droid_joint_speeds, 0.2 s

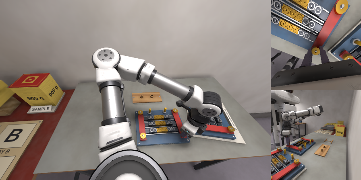R joints -12 109 89 137 75 77 -159, 413 -276 61, 0 0 -100, 58 -81 0, 25. Torso joints 608. Base. Camera 250 -12 552, 70 -11 -71, -15 -99 0

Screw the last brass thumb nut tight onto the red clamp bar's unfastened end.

[0.01, -0.06, -0.01, -0.01, 0.02, 0.06, 0.51, 0.86, -0.001, 0.000, 0.000, 0.00]
